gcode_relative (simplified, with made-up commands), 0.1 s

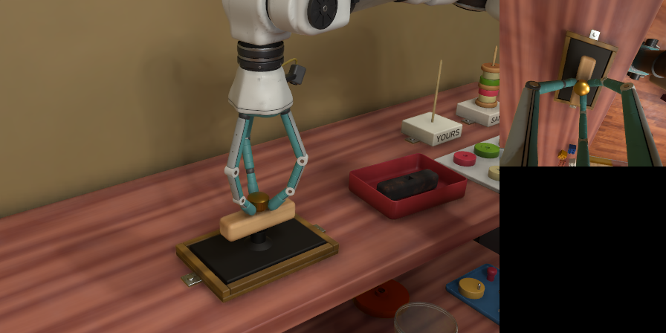R 483 97 91, 0 0 -100, -96 29 0, 25, tips 0 -21 199, 14 9 198, -16 10 199. Camera -106 564 526, 71 -54 -45, -61 -79 0

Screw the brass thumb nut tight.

G91 G1 X-0.4 Y-0.1 Z-0.1 A0.0 B0.0 C-11.3 S10.1
M100 (middle) 0.5 -1.4 -0.5
